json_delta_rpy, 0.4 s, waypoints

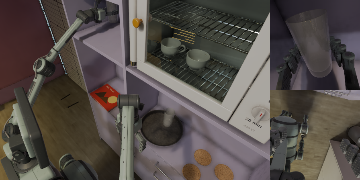R 412 -250 350, 0 0 -100, 0 -100 0, 116. L 868 379 607, 97 20 -16, 20 -98 0, 62. Camera 163 -528 1008, 51 51 -70, 70 -71 0

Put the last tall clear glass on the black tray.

{"right": {"position": {"x": -0.1, "y": -0.1, "z": -0.3}}, "left": {"position": {"x": -122.3, "y": -67.2, "z": 19.8}, "rotation": {"roll": 0.1, "pitch": -0.4, "yaw": -2.1}, "grip": 0.45}}
